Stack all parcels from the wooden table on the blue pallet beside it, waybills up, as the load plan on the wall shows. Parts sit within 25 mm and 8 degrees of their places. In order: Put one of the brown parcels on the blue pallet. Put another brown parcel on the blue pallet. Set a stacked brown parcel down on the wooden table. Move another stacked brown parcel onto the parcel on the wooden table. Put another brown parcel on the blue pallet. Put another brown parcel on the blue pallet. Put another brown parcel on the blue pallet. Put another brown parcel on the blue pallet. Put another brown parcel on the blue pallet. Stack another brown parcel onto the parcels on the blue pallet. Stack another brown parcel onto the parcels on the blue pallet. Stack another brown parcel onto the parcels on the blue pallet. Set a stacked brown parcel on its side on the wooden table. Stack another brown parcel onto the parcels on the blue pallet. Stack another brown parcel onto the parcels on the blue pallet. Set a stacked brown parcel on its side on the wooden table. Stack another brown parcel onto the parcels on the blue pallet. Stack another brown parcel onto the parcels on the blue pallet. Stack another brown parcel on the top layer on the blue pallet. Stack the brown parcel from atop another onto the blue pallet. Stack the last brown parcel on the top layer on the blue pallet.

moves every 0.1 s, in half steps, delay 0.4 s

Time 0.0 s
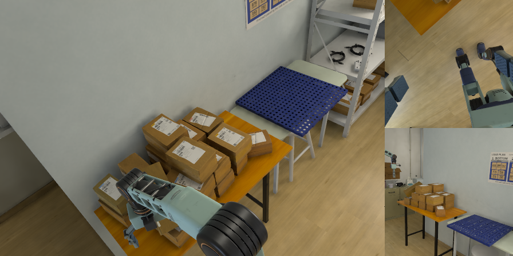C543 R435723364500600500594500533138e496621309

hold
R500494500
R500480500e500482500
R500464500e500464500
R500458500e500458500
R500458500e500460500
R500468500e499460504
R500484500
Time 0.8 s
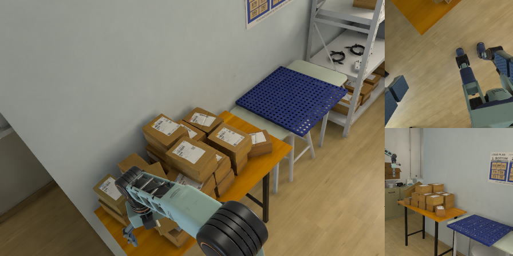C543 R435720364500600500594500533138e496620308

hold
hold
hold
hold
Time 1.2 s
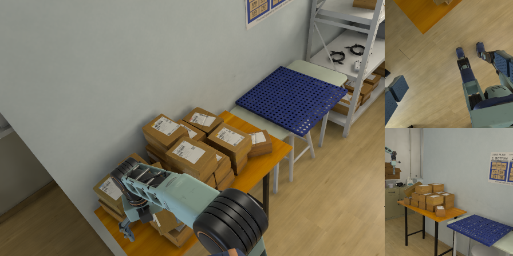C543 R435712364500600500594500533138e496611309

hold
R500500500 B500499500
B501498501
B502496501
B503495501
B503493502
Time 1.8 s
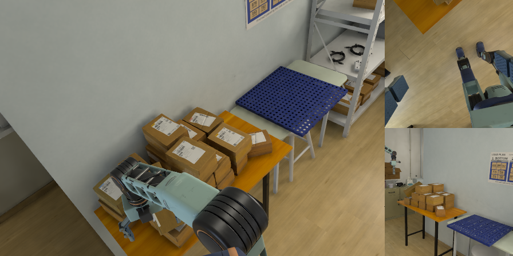C543 R435712364500600500594500533138e496610309

B504491502
B504490503
B505489503
B506487504
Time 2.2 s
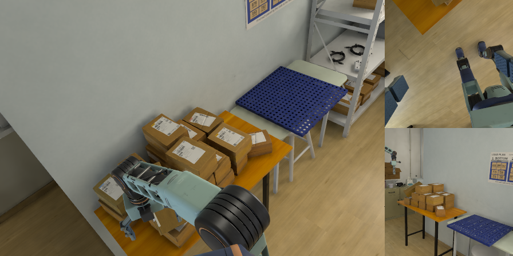C543 R436712365500600500594500534138e497610310

B507485504
B507484504
B508482504
B509481505
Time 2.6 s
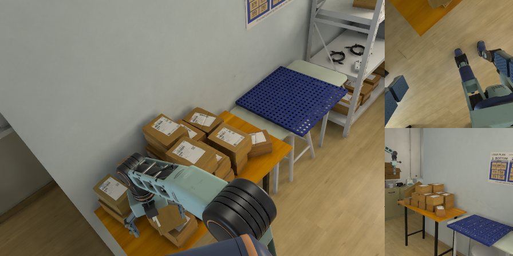C543 R439712367500600500594500534138e501610313

B509480506
B510478506
B510477506
B511475506
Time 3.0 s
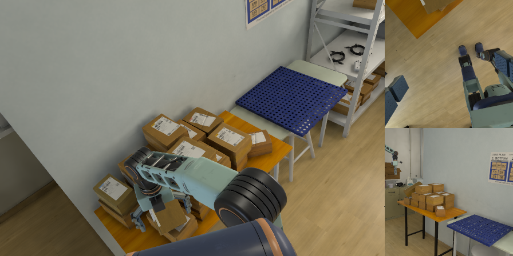C543 R444712372500600500593500536138e506610318

B512474507
B512474507
B513473507
B514470508
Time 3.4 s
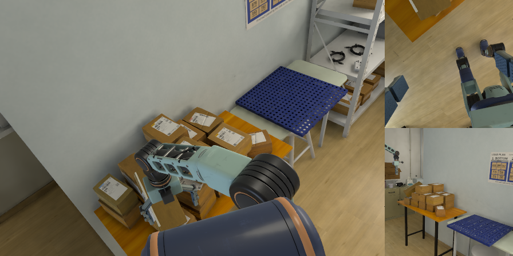C543 R450712378500600500593500537138e513610326

B514469508
B514469508
B514469508
B515467509
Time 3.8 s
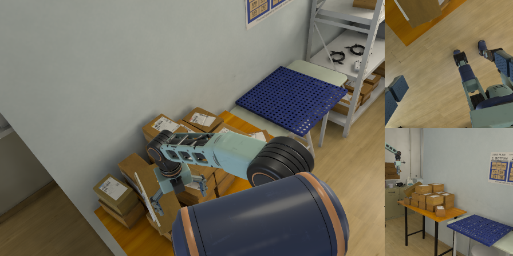C543 R457712385500600500592500539138e521610335

B516466509
B516464510
B516464510
B517464510
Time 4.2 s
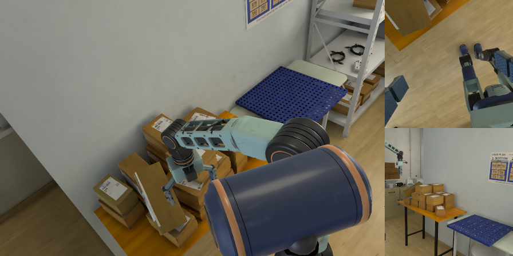C543 R467712396500600500591500542138e534610349

B518463510
B517462510
B517461510
B518461510
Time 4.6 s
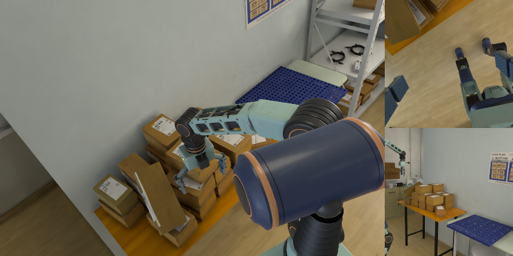C543 R475712405500600500590500544138e542610358

B518461510
B518461510
B518461510
B518460511
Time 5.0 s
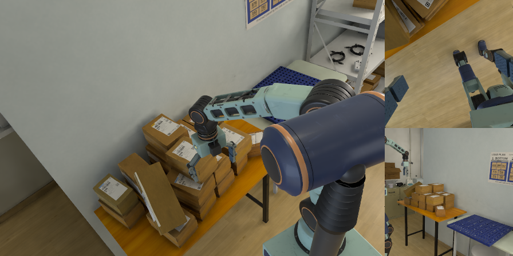C543 R485712417500600500588500547138e553610372

B518460511
B518460510
B519460511
B519460511
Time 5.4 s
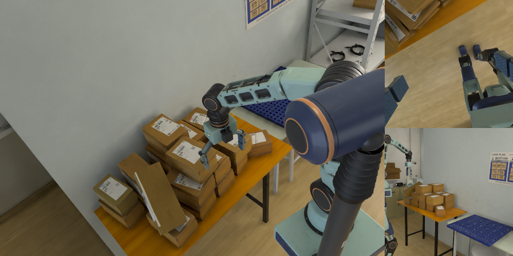C543 R494712430500600500587500550138e564610387

B519459511
B519459510
B518460510
B518460511
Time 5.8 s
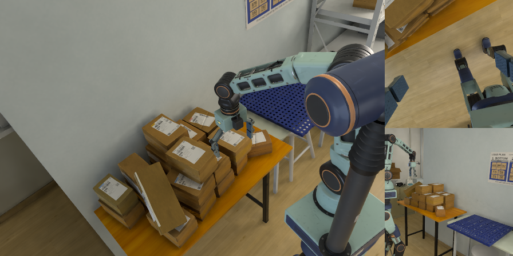C543 R505712445500600500585500553138e578610406

B518460511
B518461510
B518462510
B518462510
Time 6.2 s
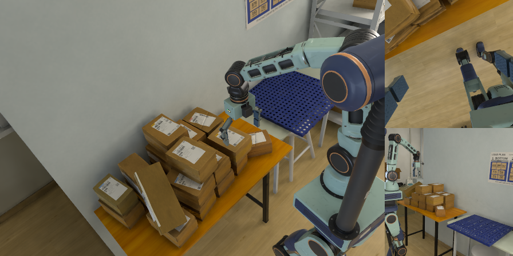C543 R513712457500600500583500555138e586610418

B517463510
B517462510
B516464510
B516464510
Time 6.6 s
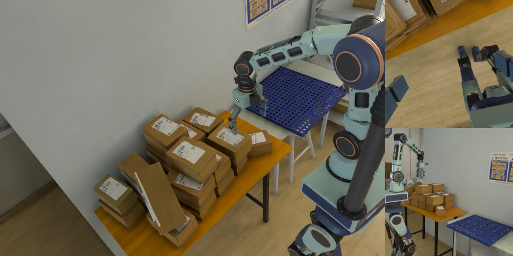C543 R521712470500600500581500558138e595610434

B516465509
B516466509
B515468508
B515468508
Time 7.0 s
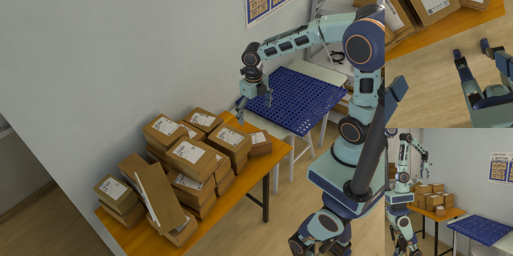C543 R530712484500600500579500561138e606610453

B514469508
B513471508
B513471508
B513472508
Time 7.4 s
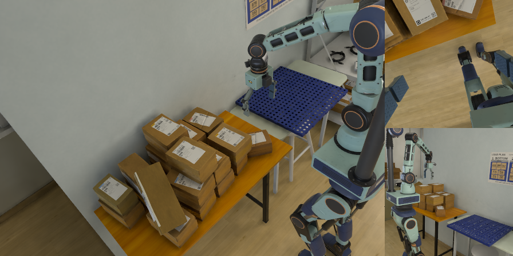C543 R535712495500600500578500563138e611610463

B513473507
B512475506
B510477506
B510477506
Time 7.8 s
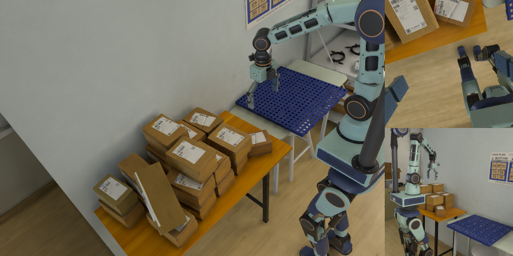C543 R541712506500600500576500564138e617610476

B510479506
B509481505
B508482505
B507483505
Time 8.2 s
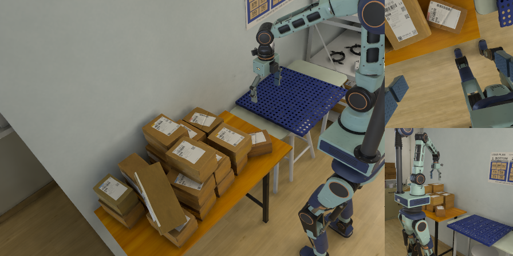C543 R545712515500600500575500566138e622610487

B507484504
B507486503
B506488503
B504489503
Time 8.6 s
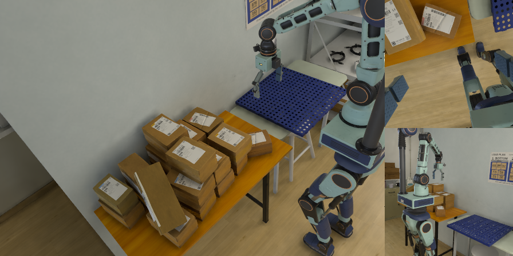C543 R548712522500600500574500567138e626610496

B504490503
B504492502
B503494502
B502496501
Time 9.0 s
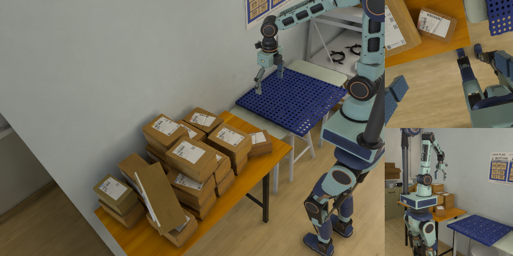C543 R551712528500600500573500568138e629610502

B501497501
hold
hold
hold
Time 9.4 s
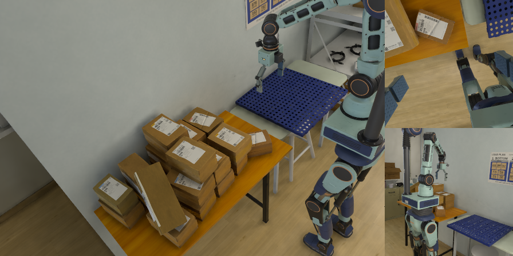C543 R552712531500600500573500569138e630610505

hold
E495490
E487472
E480458
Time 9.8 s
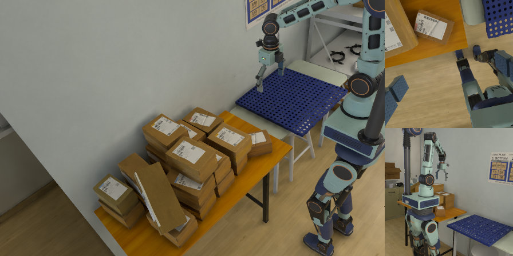C543 R553712531500600500573500569138e631610506

E481460
hold
hold
hold
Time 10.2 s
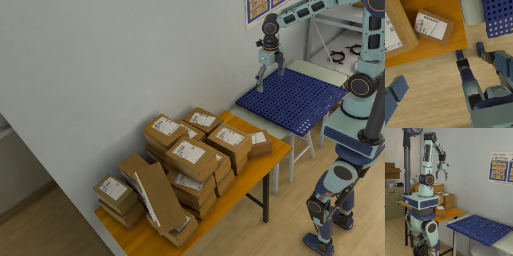C543 R553712531500600500573500569138e631610506

hold
hold
hold
hold
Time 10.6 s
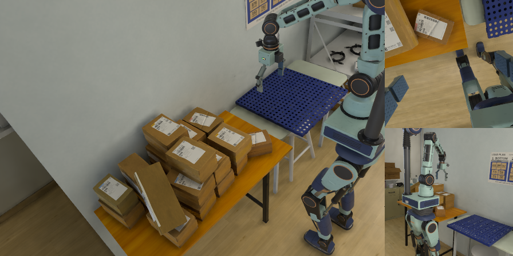C543 R553712531500600500573500569138e631610506

R498500499
R489498499497500501500
R475496495496498502500
R458494492495498501500
R443492491493496501500e458510529
R429494487490496501500e444514530
R417498480490496501500e433520529
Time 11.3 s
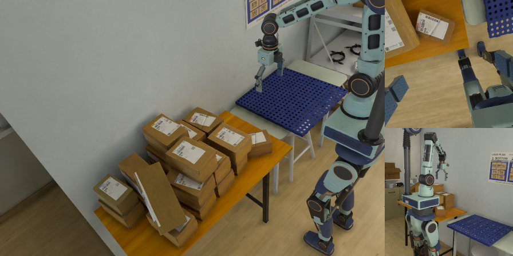C543 R551711531500600499572501569138e630610507

R413504476491496500500e422528524
R407512470492494498500e413534515
R408518464495494497500e411538502
R409526457498492496500e409544490
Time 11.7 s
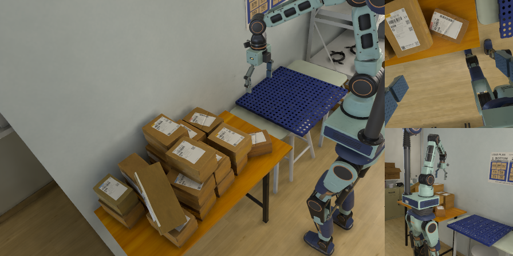C543 R537710528499600492571506571138e621613513

R417530453499492497500e416546478
R425532450504492498500e424546468
R435532449505492499500e434544462
R446530449505492499500e444540461
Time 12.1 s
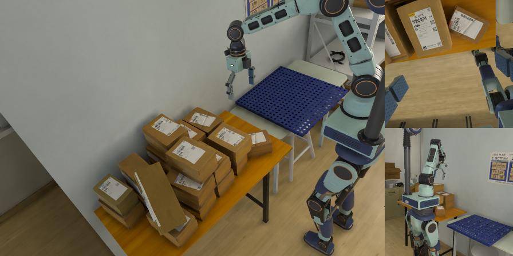C543 R517713521503599487568507573138e602620517

R458524456505492499500e456534464
R470518464504494500500e469526469
R480514475503496502500
R493506489502498501500
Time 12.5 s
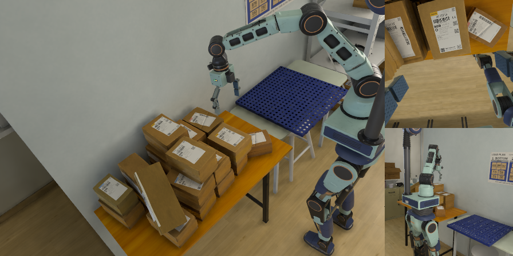C543 R501720510507599490563503578138e584631510

hold
hold
hold
hold
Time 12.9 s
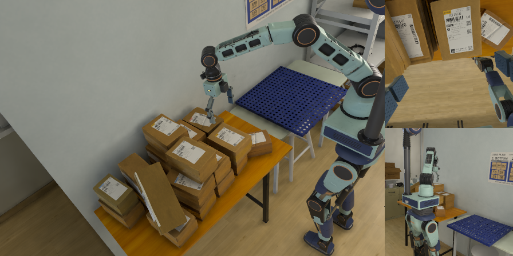C543 R495724503509599494559500580138e576637504

R508512498502502504500
R518528496505504507500
R530544492508504509500
R538556490511506513500
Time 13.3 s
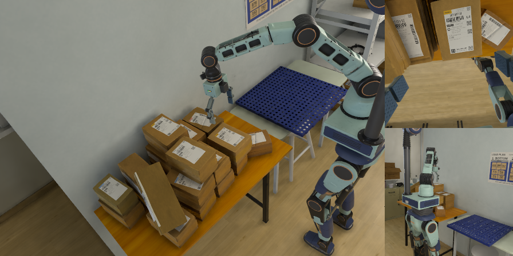C543 R495724503509599494559500580138e576638504

R546566487512508516500
R548568488513508517500
R547566490513506514500
R541558489511506513500
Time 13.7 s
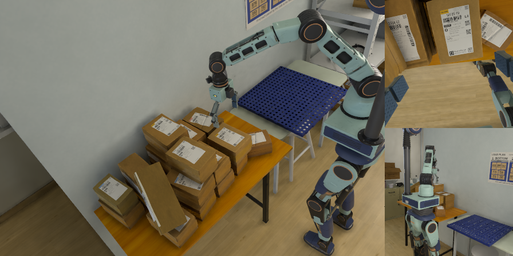C543 R500731502503600498562500579138e580633502

R529544494508504509500
R521530496506502506500
R510516499
R504504498502500501500
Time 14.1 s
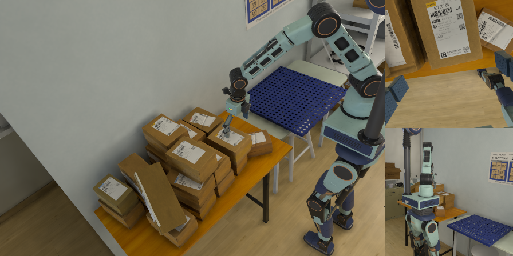C543 R511746499491599508566500575138e588627496

hold
hold
R486510513501500498500
R469522526504500498500
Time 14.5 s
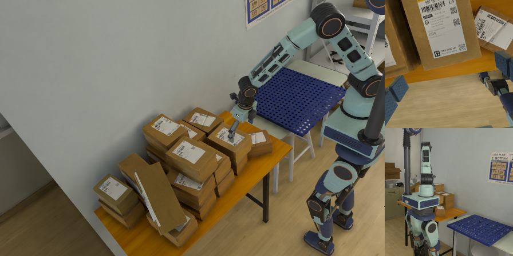C543 R514752499487598512567500574138e590626492

R451538541506500494500
R442546550507500492500
R444550546507500495500
R457548535506500497500
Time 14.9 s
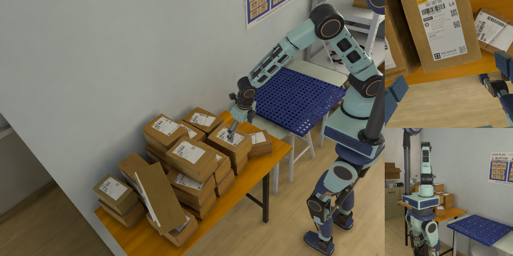C543 R513753500488598513567499574138e589626492

R475548523
R490544510502500501500
R499532506
R506520506
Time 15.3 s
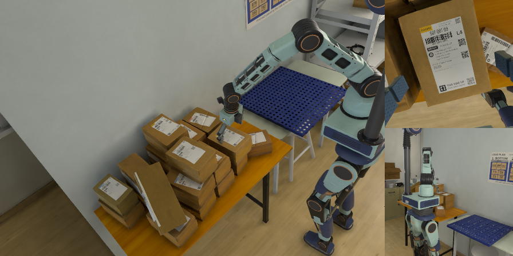C543 R501763510493598517567492574138e576638494

R508510507498500503500
R506506506495500504500
R502506504494500506500
R501506503494500506500
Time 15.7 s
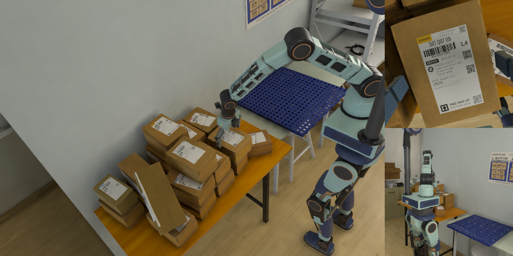C543 R499772513493598519567491573138e570645494

R502508501493500505500
R500510500494500503500
R500518500
R501524498500500500500
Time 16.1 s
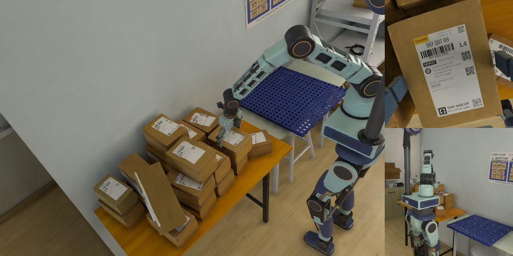C543 R500773513489598515567497574138e571643497

R500516500
R500504500
hold
R500500500500500500492
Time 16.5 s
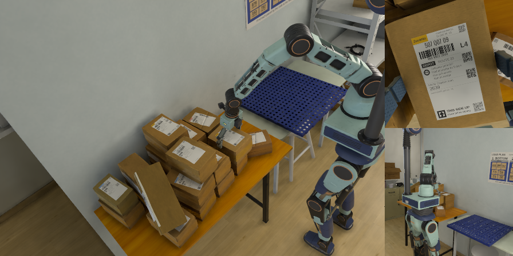C543 R500777513487598512567500574138e570645499

R500500500
hold
hold
hold
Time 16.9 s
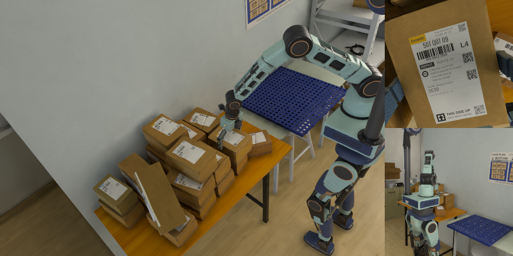C543 R500778513487598512567500574138e570645499

hold
R500484500500500500494
R500464500
R497434501
R500412500
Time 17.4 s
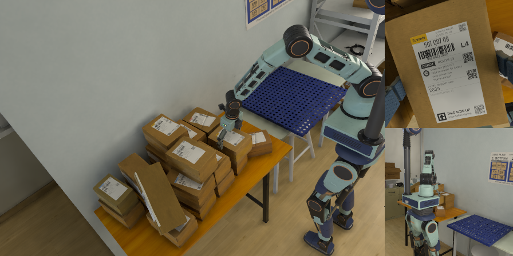C543 R500777513487598512567500574133e570645499

R500398500
R500392500
R502390501
R506394510
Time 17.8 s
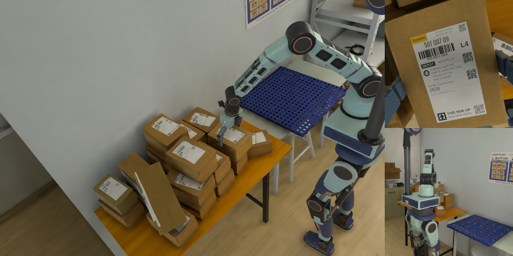C543 R500770513487598512567500574133e573641499

R523420536
R538452563500502500500
R549488581
R554518586
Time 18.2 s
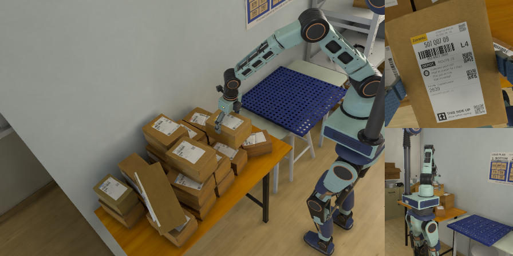C543 R500747514487598512567500574132e583631500

R554534586501502498500
R551534584
R554534586
R554534586500502500500
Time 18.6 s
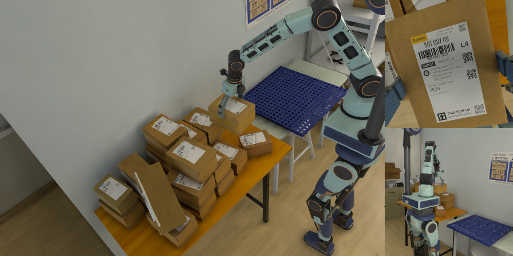C543 R507736525486598512568501574132e592624505

R554532584
R554532584
R554534586501502498500
R553534585
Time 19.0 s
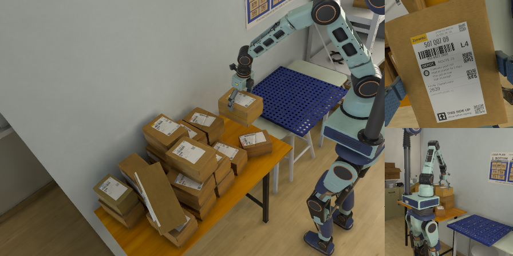C543 R519744545487598512568500573133e595623512

R553534585
R554534586
R556534587502502501500
R554532586
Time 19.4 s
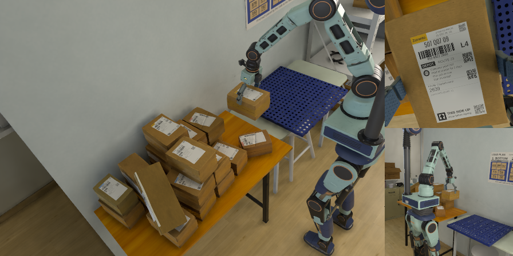C543 R531752563487598512569501572133e597624522

R553532585500502500500
R553532585
R554534584501502498500
R554534586503502499500
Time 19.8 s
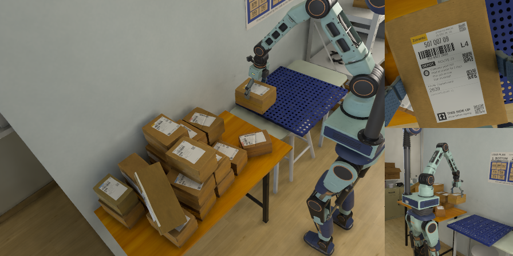C543 R543760583487598512569501572133e598628534

R553534585502502501500
R554534586
R555532585
R554532586
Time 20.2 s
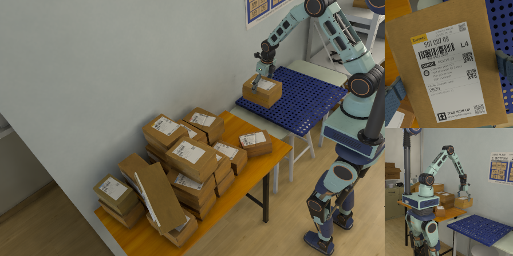C543 R555768601487599512570501571133e602634548

R553532585502502501500
R554534586
R554534584503502499500
R554534584
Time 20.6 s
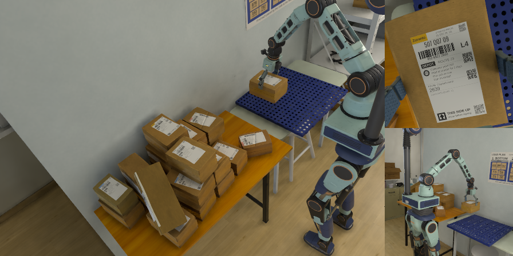C543 R568777623487598512571501571133e609645564

R554534586502502501500
R553532588502502501500
R548530581502502501500
R547530575
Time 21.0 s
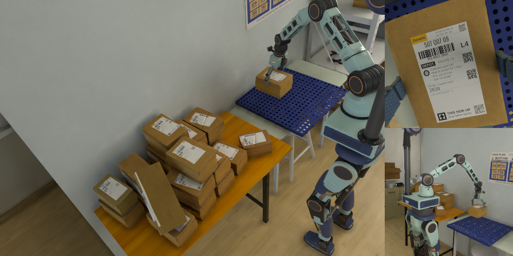C543 R578784639487598512571501570133e614654573

R536524557503502499500
R524514539
R511504520
hold
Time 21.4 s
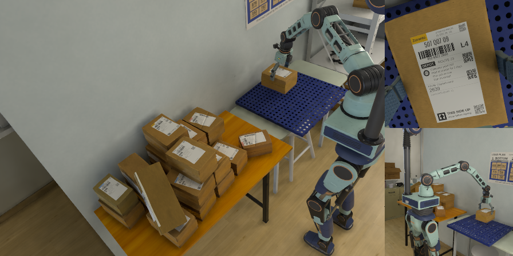C543 R590792658487598512572501569133e621670583

hold
hold
hold
hold
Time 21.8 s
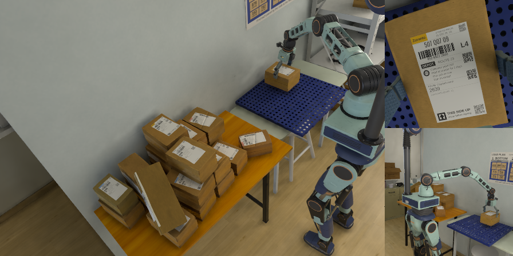C543 R596796667488598513573500569133e624680586

B501496500
B503488500
B505480500
B507474500
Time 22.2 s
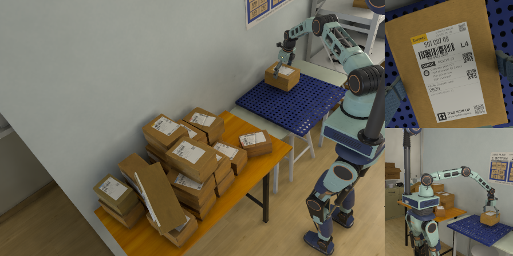C543 R596796667488598513573500569133e624679586

B508470500
B508469501
B508471501
B507475500
